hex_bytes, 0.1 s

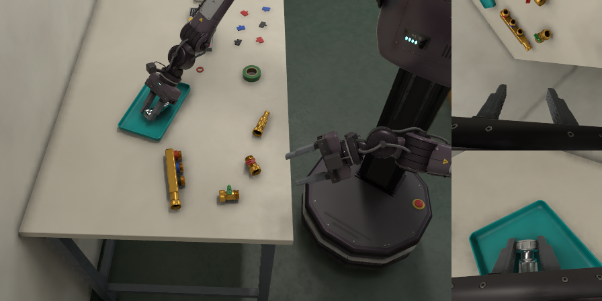R -287 1072 891, -57 65 -50, -66 0 75, 31. L 136 915 575, -91 40 -7, 35 69 -63, 60. Camera 1902, -3 82 57, 100 4 0

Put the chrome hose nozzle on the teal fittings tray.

7EB801816800800800FF680080080080080080073C
